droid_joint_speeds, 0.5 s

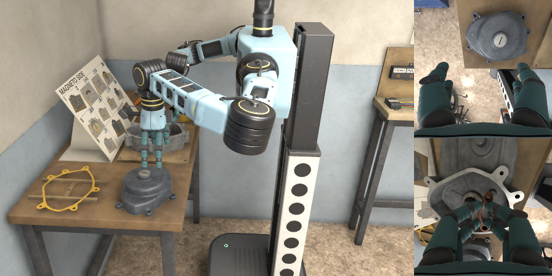R joints 69 26 -78 122 -117 100 82, 376 -26 946, 20 2 -98, -97 -14 -20, 2, tips 19 -8 130, 19 10 130, -19 8 131, -19 -10 131. L joints 84 88 -74 132 -84 97 -45, 344 319 1018, 0 0 -100, 0 -100 0, 112, tips 19 66 131, 19 -66 131, -19 -66 131, -19 66 131. Torso joints 706. Base. Camera 157 1164 1520, 5 -88 -47, -100 -6 0

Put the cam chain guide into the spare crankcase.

[-0.01, -0.03, -0.04, -0.04, -0.04, -0.03, 0.01, 1.00, -0.002, -0.003, 0.002, 0.002, 0.001, -0.001, 0.000, -0.002, -0.002, 0.000, 0.000, 0.000, 0.00, 0.00, 0.00, 0.00, 0.00, 0.00, 0.00, 0.00, 0.000, 0.000, 0.000, 0.000, 0.000, 0.000, 0.000, 0.000, 0.000, 0.000, 0.000, 0.000, 0.001, 0.000, 0.000, 0.000]
